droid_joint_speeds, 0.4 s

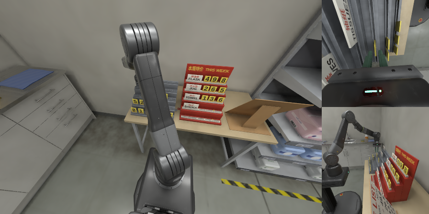R joints -36 41 71 0 68 125, 553 277 189, -1 0 -100, -100 -1 1, 18. Torso joints 460. Base. Camera -90 16 702, 67 12 -73, 18 -98 0

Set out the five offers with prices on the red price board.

[0.00, 0.04, 0.04, 0.00, -0.08, 0.00, 0.84, 0.000, 0.000, 0.000, 0.000]
